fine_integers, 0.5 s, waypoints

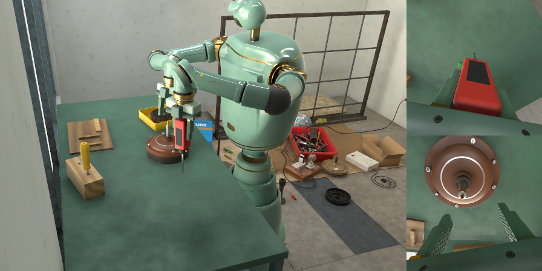R 453 -15 190, 17 9 -98, -35 94 3, 71. L 518 248 244, 1 0 -100, -45 89 0, 42. Base. Camera 1026 1250 842, -45 -76 -47, -87 49 4
45331,-1516,19036,-5172,29119,906,7068,51778,24793,24440,-7294,30470,35,4185,0,0,0

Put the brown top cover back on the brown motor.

46249,1022,20635,-5851,25503,2122,8167,51639,13752,24588,-8520,30083,20,3162,0,1,2
